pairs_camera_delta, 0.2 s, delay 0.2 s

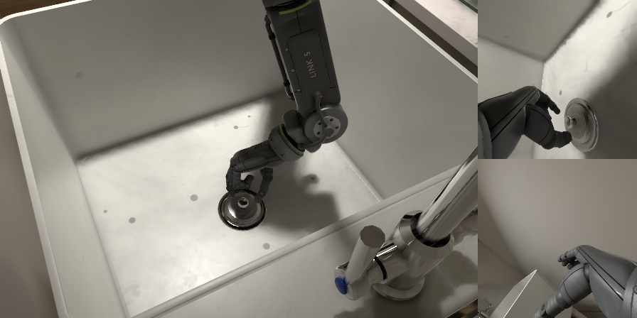R -343 -541 803, 51 69 -51, -86 39 -33, 81, tips 13 -10 103, 18 89 104, 3 90 105, -11 90 102, -24 88 86. L 11 63 733, -14 89 43, 97 21 -11, 21, tips 13 -16 105, 13 -63 105, 5 -36 62, -8 -34 55, -18 -33 49. Camera 665, 4 -60 -80

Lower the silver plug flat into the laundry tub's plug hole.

R: position x=-1 y=+0 z=+1 rotation rx=-0.1 ry=+0.0 rz=+0.0 | L: position x=+3 y=-53 z=-72 rotation rx=+0.1 ry=+0.0 rz=+0.0 grip=+7 thumb thumb_x=+0 thumb_y=+4 thumb_z=+0 index index_x=+0 index_y=-4 index_z=+0 middle middle_x=+0 middle_y=+0 middle_z=+1 ring ring_x=+0 ring_y=+0 ring_z=+0 little little_x=+0 little_y=+0 little_z=+0
